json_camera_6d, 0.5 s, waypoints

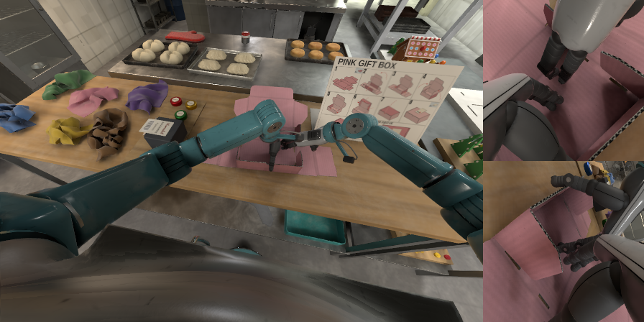R 224 -52 631, 5 20 98, -99 -10 7, 96, tips 15 -12 123, 21 106 124, 4 107 125. L 117 -6 607, 3 83 55, -24 54 -80, 96, tips 16 9 122, 21 -106 124, 4 -106 125. Base. Camera 541, 0 -56 -83
{"right": {"position": [0.224, -0.052, 0.631], "rotation": [-0.113, 0.974, -0.195, -0.993, -0.102, 0.067], "gripper": 0.096, "thumb": [0.015, -0.012, 0.123], "index": [0.021, 0.106, 0.124], "middle": [0.004, 0.107, 0.125]}, "left": {"position": [0.117, -0.006, 0.607], "rotation": [0.971, 0.107, -0.215, -0.238, 0.544, -0.804], "gripper": 0.096, "thumb": [0.016, 0.009, 0.122], "index": [0.021, -0.106, 0.124], "middle": [0.004, -0.106, 0.125]}, "base": [0.000, 0.000, 0.000]}

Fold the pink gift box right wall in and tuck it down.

{"right": {"position": [0.233, -0.074, 0.596], "rotation": [-0.113, 0.974, -0.198, -0.993, -0.102, 0.067], "gripper": 0.096, "thumb": [0.015, -0.011, 0.124], "index": [0.021, 0.105, 0.125], "middle": [0.004, 0.107, 0.125]}, "left": {"position": [0.114, 0.002, 0.618], "rotation": [0.972, 0.101, -0.212, -0.234, 0.498, -0.835], "gripper": 0.096, "thumb": [0.016, 0.007, 0.123], "index": [0.021, -0.106, 0.124], "middle": [0.004, -0.128, 0.120]}, "base": [0.000, 0.000, 0.000]}
